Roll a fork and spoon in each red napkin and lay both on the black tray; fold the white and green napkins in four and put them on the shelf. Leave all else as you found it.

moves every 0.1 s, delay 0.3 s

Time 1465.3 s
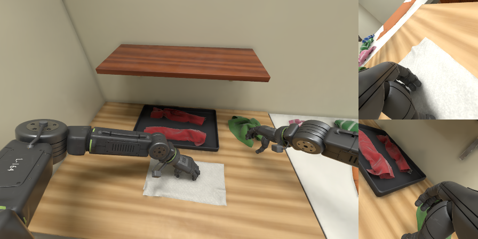C544 R572620338485599504472491596049t512508604i518570605m503570605r489571602l477573592e626554256 L507647318501600500401501513049t513491604i517430605m503429605r489432602l477430592e418575306 E506545

L495501499t501487496m500509499r500508500l500508500
L495501499t500500501i500505500m500507500r500509500l500509500
L495501499t499507504i500500501m500504501r500508500l500508500
L495502499t499508504m500502501r500505500l500504500
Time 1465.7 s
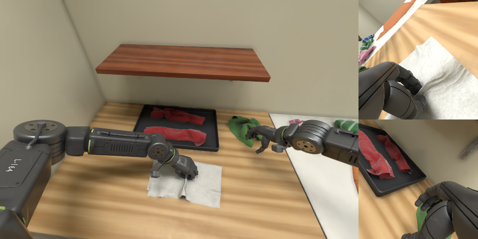C544 R572620338485599504472492596049t512508604i518570605m503570605r489571602l477573592e626554255 L506648318501600500401501513003t514460597i517447603m504441603r489438602l477437592e417575305 E506545

L495502499t499510504i500497501m500499501r501500500l500499500
L495503500t499510504i500495502m500497502r500500499l500500499
L494503500t499510503m500500502r500498500l500499500
L494503500t499505502i500500501m500503501r500501500l500502500
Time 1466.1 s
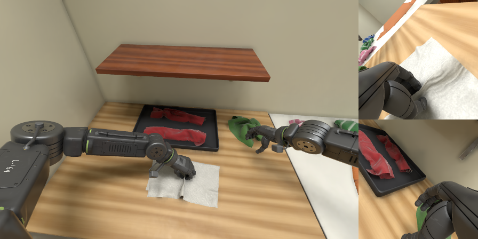C544 R572620338485599504472491596049t512508604i518570605m503570605r489571602l477573592e626554255 L505648318501600500401501513010t513468602i517447604m504444604r489446602l477443592e416575305 E506545

L494503500i500499500m500502500r500502500
L494503500t501492498i500504499m500502499r500504500l500504500
L494503499t502482493i500510497m500504498
L494502499t503476489i500514496m500506498
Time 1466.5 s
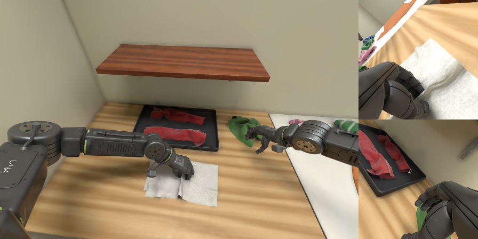C544 R572620338485599504472491596049t512508604i518570605m503570605r489571602l477573592e625554256 L503647319502600500401502513014t513471604i517446605m504444605r490445602l477444592e414575305 E506545

L495502499m500506498r500502500l500501500
L496502499m500504499l500501500
L497502499t502484491i499511496m500505499r500502500l500502500
L497502499t502483491i499512496r500502500l500502500
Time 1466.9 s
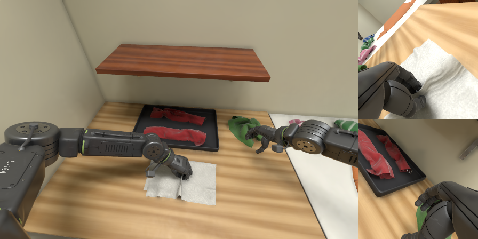C544 R572620338485599504472492596049t512508604i518570605m503570605r489571602l477573592e626554255 L502648318501600500401501513000t513461601i518450604m504448603r489448602l477447592e413575304 E506545

L497502499r500502500l500502500
L497502500r500502500
Li499513495m500505498l500501500
L497503499t503482490r500502500l500501500
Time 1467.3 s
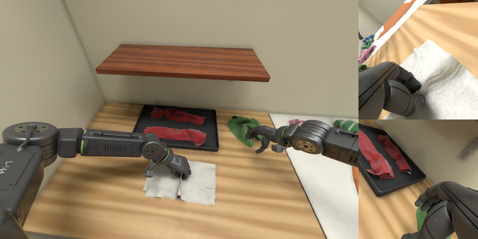C544 R572620338485599504472491596049t512508604i518570605m503570605r489571602l477573592e626554255 L501648319501600500401501513000t513461601i518449604m503449604r489450602l477449592e413575304 E506545

hold
L498502499
hold
hold
Lm501505498
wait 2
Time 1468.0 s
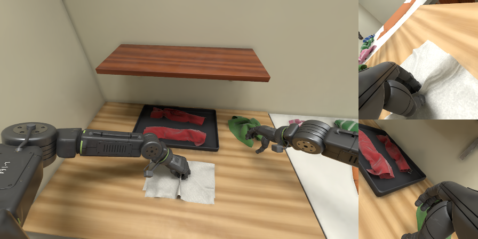C544 R572620338485599504472491596049t512508604i518570605m503570605r489571602l477573592e626554256 L501648318501600500401501513000t513460601i517449604m504449604r489452603l477450592e413575304 E506545

R499498499 L498501500
R499493499e500494501 L498496500e501495500
R499486499e500487501 L499489500e501488500
R499479499e499479502 L499480499i500514495e501480500
R499473499e499474501 L500473499e501474501
R499467499e500472501 L499467499l500501500e499471501
R499469499e500474501 L500470499500499500500e500473501
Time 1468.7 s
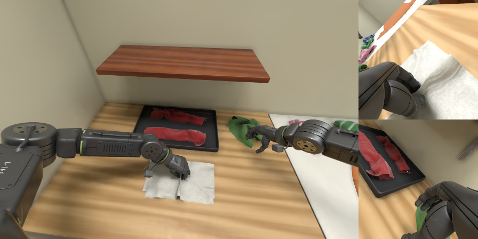C545 R572620338485599504472492596049t512508604i518570605m503570605r489571602l477573592e626553255 L501648318501600500401501513000t513460601i517449604m504449604r489452603l477450592e413574303 E506545

R499473499e500476501 L499472499m500506498r500501499e500475500
R499475499e499475502 L499475499e501476500
R499474499e499475502 L499474499e501475500
R499474498e499474502 L499474499e501475500
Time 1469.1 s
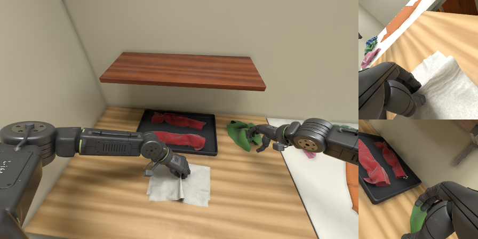C544 R572618338485599504472491596049t512508604i518570605m503570605r489571602l477573592e626553255 L501646319501600500401501512000t513461601i517450604m504449604r489452603l477451592e412573304 E506545

R499474498e499474502 L500474499r500501500e501475500
R499473498e499473502 L500473499e501474500
R499472499e499473502 L500473498t503481490e501473500
R499471499e499472502 L499472498e501472500
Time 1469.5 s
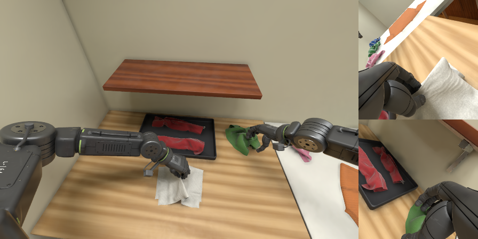C545 R572618338485599504472491596049t512508604i518570605m503570605r489571602l477573592e626554255 L501647318501600500401501512000t513461601i517450604m504450604r489452602l477451592e412574303 E506545

R499472499e499472502 L499472498e501472500
R499473499e499472502 L499472499i500515495e501473500
R499477499e499473503 L499476499e502475500
R499483499e499479503 L499483499m500506498l500501500e502481500
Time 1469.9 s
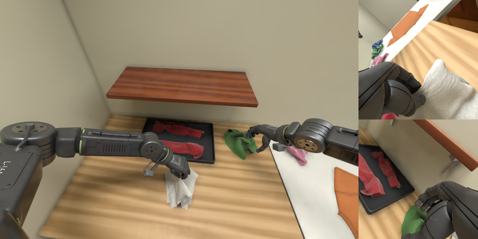C544 R572618338485599504472492596049t512508604i518570605m503570605r489571602l477573592e626553255 L501647318501600500401501512000t513460601i517449605m504449604r489453602l477451592e412573303 E506545

R499490499 L499491499t502480489i498515494r500501500
Lm500507498
Lr500502500
hold
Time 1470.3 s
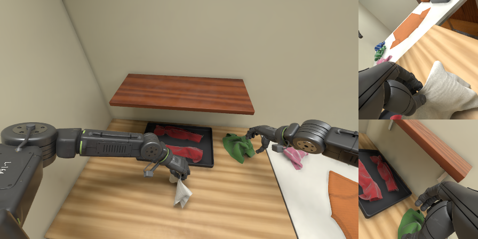C544 R572620338485599504472492596049t512508604i518570605m503570605r489571602l477573592e626554255 L501649318501600500401501512000t514461602i519450605m503449604r489453602l477452592e413575303 E506545

Li499516494l500501500
hold
hold
Lt503479488
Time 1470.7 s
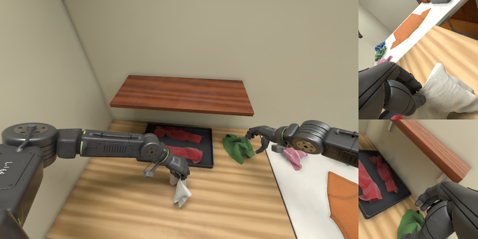C544 R572620338485599504472492596049t512508604i518570605m503570605r489571602l477573592e626554255 L501648318501600500401501512000t513461602i517450605m503450605r489454602l477452592e413575303 E506545

hold
hold
hold
Lm501507497
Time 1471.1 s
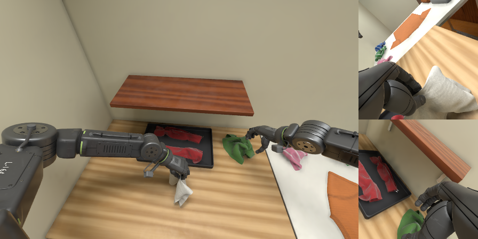C544 R572620338485599504472492596049t512508604i518570605m503570605r489571602l477573592e626554255 L501648318501600500401501512000t513461602i516450605m503450605r489454602l477453592e413575303 E506545

hold
hold
hold
hold
hold
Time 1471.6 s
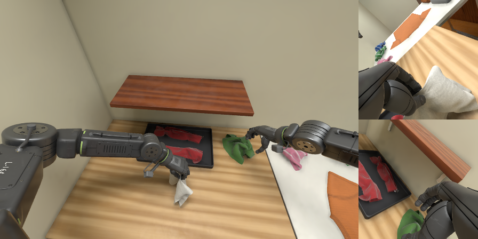C544 R572620338485599504472492596049t512508604i518570605m503570605r489571602l477573592e626554255 L501648318501600500401501512000t513461602i516450605m504450605r489454602l477453592e413575303 E506545

hold
L498491500500497499500
L496482502500494499500
L494473504499490498500
L493467506499487498500
L492462507499485497500
L491458507499483497500
L490456508499482497500e482478492
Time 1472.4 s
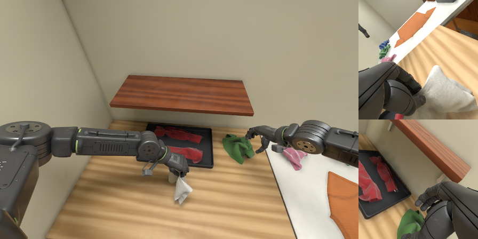C544 R572620338485599504472492596049t512508604i518570605m503570605r489571602l477573592e626554255 L500642320502600499400503504000t513461602i516450605m504450605r489454602l477453592e408571302 E506545

L489455509499481497500
L489455510499481497500
L490457510499481496500
L490460511499481496500
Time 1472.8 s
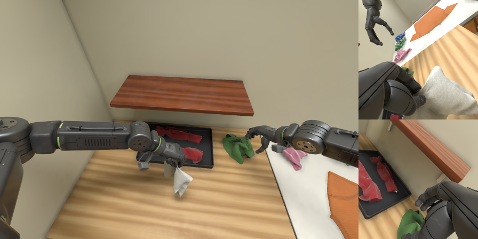C544 R572620338485599504472492596049t512508604i518570605m503570605r489571602l477573592e626554255 L497628323506600499402506483000t513461602i516450605m504451605r489454602l477453592e402564299 E506545

L490464512500481496500i501516493
L490468513500481497500
L490471514500481497500
L489473518500480497500
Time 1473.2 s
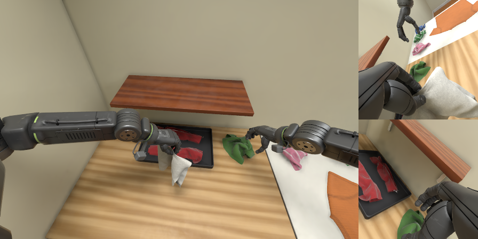C544 R572620338485599504472492596049t512508604i518570605m503570605r489571602l477573592e626554255 L494613327511599500409510461000t513461602i516450605m504451605r489454602l477453592e397560295 E506545

L489474521500479497500
L488475523501478497500
L489475525502477497500
L489476526502477497500e501492502
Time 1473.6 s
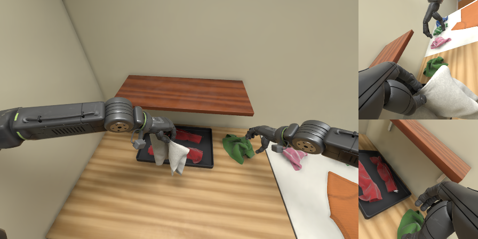C544 R572620338485599504472492596049t512508604i518570605m503570605r489571602l477573592e626554255 L490603333514599503421513440000t514461602i518450605m504450605r489454602l477453592e394557293 E506545

L489477526502478497500e504491504
L490478525502479497500
L490479525502480497500
L491482523502481498500
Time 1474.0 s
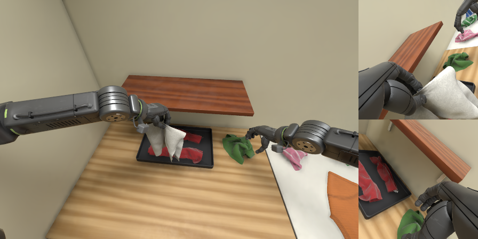C544 R572620338485599504472492596049t512508604i518570605m503570605r489571602l477573592e626554255 L487596341516598507438516423000t514461602i518450605m504450605r489454602l477453592e394556293 E506545

L491484520502483498500
L493487516502486499500
L495489512501490499500
L497493507501494500500
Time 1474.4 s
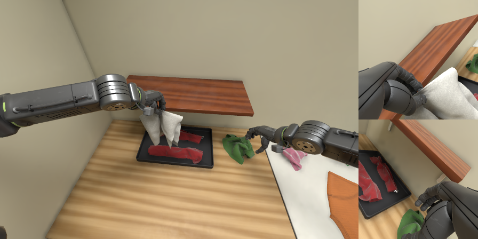C544 R572620338485599504472492596049t512508604i518570605m503570605r489571602l477573592e626554255 L484589350517598513459519411000t514461602i518450605m504450605r489454602l477453592e396553295 E506545

hold
L499499499501499500500
hold
hold
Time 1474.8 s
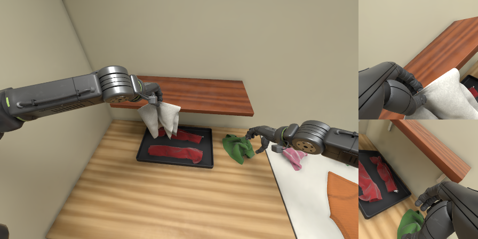C544 R572620338485599504472492596049t512508604i518570605m503570605r489571602l477573592e626554255 L482585356516597517472521406000t514461602i518450605m504450605r489454602l477453592e398552296 E506545

L499499499
hold
hold
hold
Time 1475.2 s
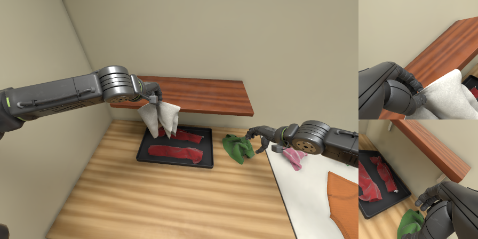C544 R572620338485599504472492596049t512508604i518570605m503570605r489571602l477573592e626554255 L481585356516597517473521406000t514461602i518450605m504450605r489454602l477453592e398552296 E506545

hold
hold
hold
L500500503499499501500
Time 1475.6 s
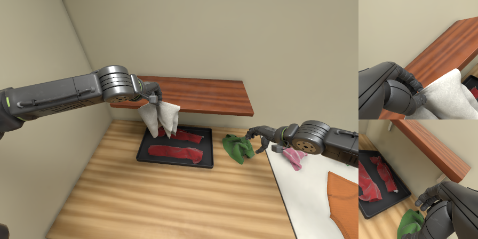C544 R572620338485599504472492596049t512508604i518570605m503570605r489571602l477573592e626554255 L481585356516597517473521406000t514461602i518450605m504450605r489454602l477453592e398552296 E506545

L500501507499498501500
L501501512498497502500
L501501515498496502500
L501501518498496503500
L500502520498496503500
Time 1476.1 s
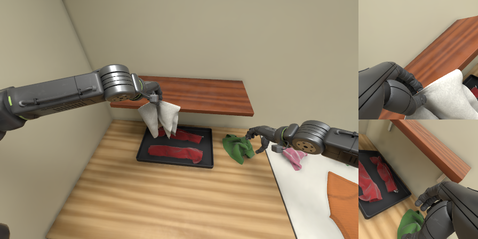C544 R572620338485599504472491596049t512508604i518570605m503570605r489571602l477573592e626554255 L482585357515597517473520406000t514461602i518450605m504450605r489455602l477453592e399552297 E506545

L500502522498495503500e517495512
L500502523498495503500
L501502523498495503500
L501503523498496503500
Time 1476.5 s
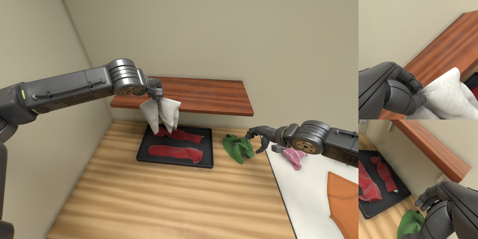C544 R572620338485599504472492596049t512508604i518570605m503570605r489571602l477573592e626554255 L482586363511598515477517404000t514461602i518450605m504450605r489455602l477453592e403552301 E506545

L501503522499496502500
L501503521499497502500
L501503520500498501500
L501503519501498501500
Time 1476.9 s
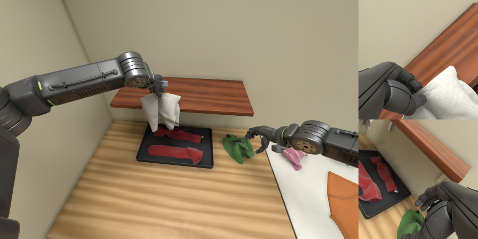C545 R572620338485599504472492596049t512508604i518570605m503570605r489571602l477573592e626554255 L482587373507599512483513402000t514461602i518450605m504450605r489455602l477453592e410550305 E506545

L501504519
L502504520501498501500
L501505521
L502505521
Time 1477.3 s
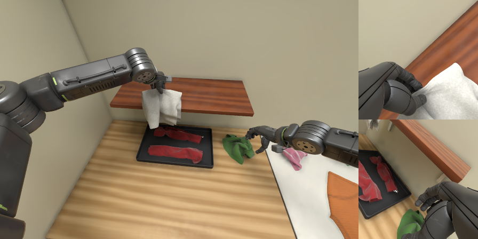C545 R572620338485599504472492596049t512508604i518570605m503570605r489571602l477573592e626554255 L483588380505599511485512402000t514461602i518450605m504450605r489455602l477453592e415551308 E506545

L501506521501499500500
L502506521502499500500
L501507521502498501500e521502507
L501506521e521501507
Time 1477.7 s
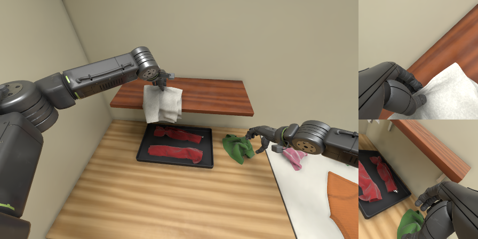C545 R572620338485599504472492596049t512508604i518570605m503570605r489571602l477573592e626554255 L484590388504599511486512402000t514461602i518450605m504450605r489455602l477453592e421552310 E506545

L501506521
L502506520502499500500
L501506519
L501506517502499500500
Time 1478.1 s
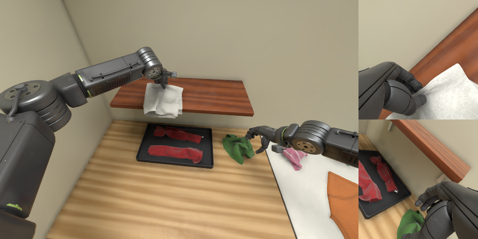C545 R572620338485599504472492596049t512508604i518570605m503570605r489571602l477573592e626554255 L484593396503599513488513402000t514461602i518450605m504450605r489455602l477453592e428553313 E506545

L501505516
L501505515
L500504513501499501500
L500504511
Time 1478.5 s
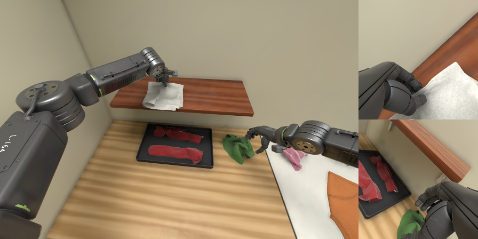C545 R572620338485599504472492596049t512508604i518570605m503570605r489571602l477573592e626554255 L485595403503599514489514402000t514461602i518450605m504450605r489455602l477453592e434555314 E506545

L500503509
L500502507
L499501504
L499500501501500500500
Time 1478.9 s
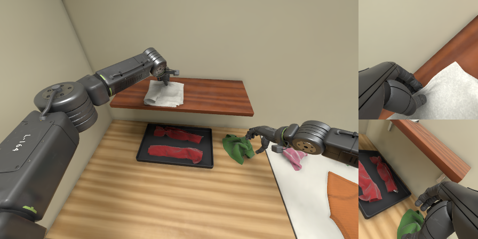C545 R572620338485599504472492596049t512508604i518570605m503570605r489571602l477573592e626554255 L486597408502599514489515402000t514461602i518450605m504450605r489455602l477453592e441556315 E506545

hold
hold
hold
hold
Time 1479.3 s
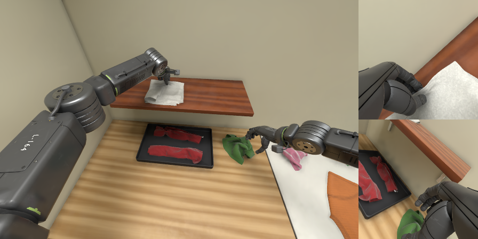C545 R572620338485599504472491596049t512508604i518570605m503570605r489571602l477573592e626554255 L486598410501599515489515402000t514461602i518450605m504450605r489455602l477453592e443556315 E506545

hold
L498499497
hold
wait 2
L499500500502500499500
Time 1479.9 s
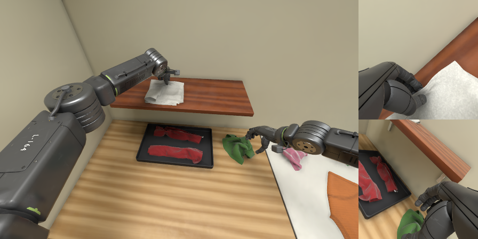C545 R572620338485599504472492596049t512508604i518570605m503570605r489571602l477573592e626554255 L486598410501599515489515402000t514461602i518450605m504450605r489455602l477453592e442556315 E506545

L499500503505500499500
L499500505507499499500
L499500507508499499500
L499500507509500499500
L500501506508500499500
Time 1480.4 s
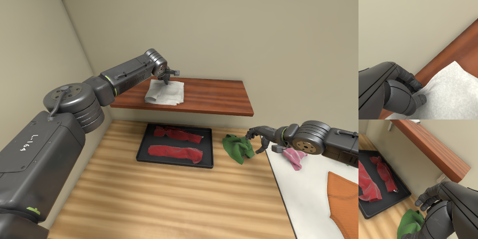C545 R572620338485599504472491596049t512508604i518570605m503570605r489571602l477573592e626554255 L486598411502598519489519402000t514461602i518450605m504450605r489455602l477453592e442557315 E506545

L500500505507500499500
L500499503505500499500t502479489
L499498502505500499500t501486493i499512495m500505498l499499500
L499498501504500499500t499500499i499505498m500501499r500496500l499496500
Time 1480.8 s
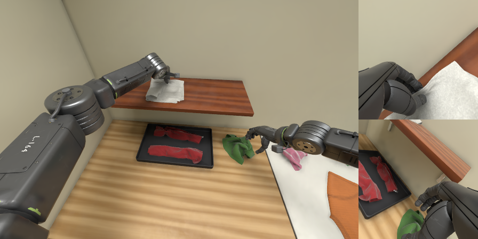C545 R572620338485599504472492596049t512508604i518570605m503570605r489571602l477573592e626554255 L486598414503596528490528404000t514461602i518450605m504450605r489455602l477453592e442559315 E506545

L499497501504500499500t498511502i499499500m499498500r500494500l500494500
L499497501503500500500t498512502l500495500
L499496501503500500500t498516503i500494501m500495501r500494500l500494500
L499496501503500500500t499507501i500497500m500497500r500497500l500497500
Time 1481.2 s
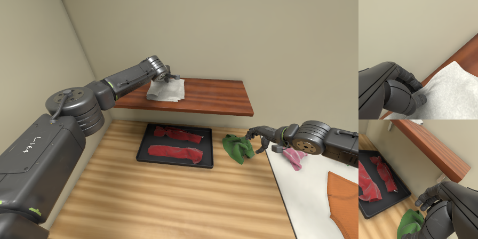C545 R572620338485599504472491596049t512508604i518570605m503570605r489571602l477573592e626554255 L486598416504594533491533406000t514462602i518450605m504450605r489453602l477451592e442559315 E506545

L499496501503500500500t500506500i500494500m500495500r500494500l500494500
L499497501503500499500t501500500i500498500m500499500r500498500l500498500
L499497501503500499500t500504500i500495500m500496500r500495500l500495500
L499497502504500499500t500502500i500498500r500497500l500497500
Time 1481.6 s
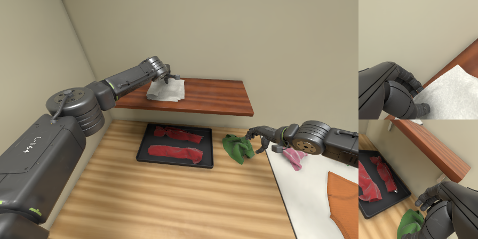C545 R572620338485599504472492596049t512508604i518570605m503570605r489571602l477573592e626554255 L486597417504593536490537407018t512476605i517446605m503446605r489446602l477445592e442559315 E506545

L499497503504500500500t500503500i500497500m500497500r500497500l500497500
L499498504505500500500
L499498505505500500500t500502500m500499500r500499500l500499500
L499497504504500499500t500502500i500499500m500498500r500498500l500498500
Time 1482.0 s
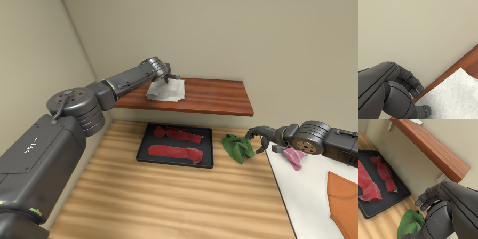C545 R572620338485599504472491596049t512508604i518570605m503570605r489571602l477573592e626554255 L487596419505592540491540409025t512479604i517442605m503442605r489441602l477440592e442560315 E506545

L499494501i500499500
L499490497500500500500t500502500i500498500m500498500l500498500
L498485494499500500500
L498482492498500500500m500499500r500499500e495487500
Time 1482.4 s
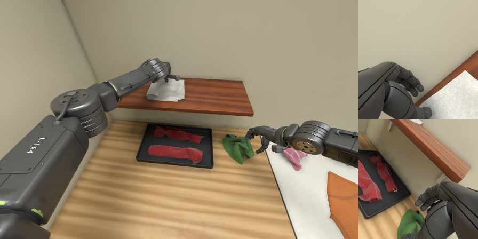C545 R572620338485599504472492596049t512508604i518570605m503570605r489571602l477573592e626554255 L487595421505589544491545411028t512481604i517440606m503440605r489440602l477438592e444560315 E506545

L497480490497500500500
L497480488496500500500
L495482483495500500500
L492485477494501499500
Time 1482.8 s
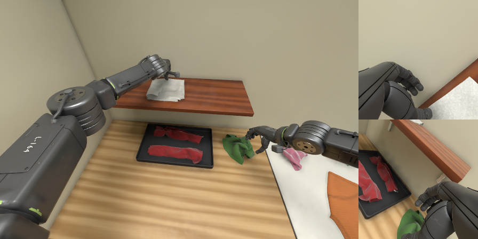C545 R572620337485599504472492596049t512508604i518570605m503570605r489571602l477573592e626554255 L487590420505590543491544410031t512482604i518439606m503439605r489439602l477437592e441556315 E506545

L489486470494501498500
L486488466493502497500
L486489466493502496500
L488492471494502496500
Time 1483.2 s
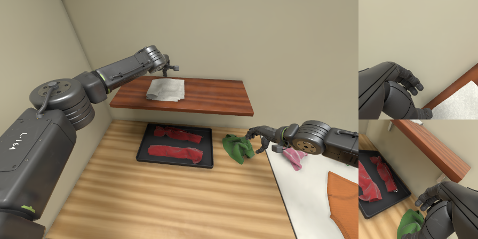C545 R572620337484599504472491596049t512508604i518570605m503570605r489571602l477573592e625554255 L485584414506592538491538408032t512482604i518439606m503439605r489438602l477437592e433553314 E506545

L492495481
hold
L499499496499500500500
hold
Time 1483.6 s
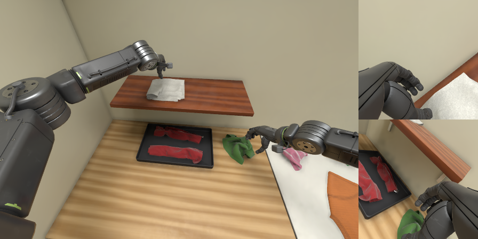C545 R572620338485599504472491596049t512508604i518570605m503570605r489571602l477573592e626554255 L482581404509594532490533406032t512482604i518439606m503439605r489438602l477437592e424551312 E506545

hold
L495501496496500500500t500501500i500499500m500499500r500499500l500499500
L490504494493500501500t500503500i500498500m500498500r500498500l500497500e501494500
Re499500503 L485507491488500502500i500498500m500498500
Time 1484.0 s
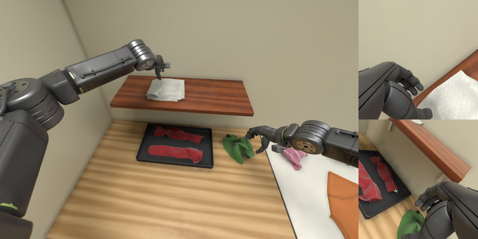C545 R572620338485599504472492596049t512508604i518570605m503570605r489571602l477573592e626554255 L481581402510595530490531405032t512482604i518439606m503439605r489438602l477437592e422551311 E506545

L482510489486500502500i500498500m500498500r500498500
L481511488484500502500t501502500i500498500m500498500r501498500l500498500
L481514488485500502500i500498500m500498500r501498500
L485514489487500502500t500502500
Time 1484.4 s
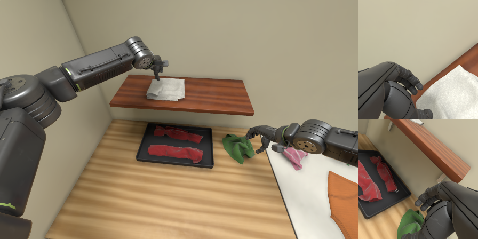C545 R572619338485599504472491596049t512508604i518570605m503570605r489571602l477573592e626554255 L478582400509597521490522403036t512485604i518437606m503437605r489436602l477434592e421548310 E506545

L489513492491500502500t500501500r500499500
L494513495494500502500
L498514497
L500515498
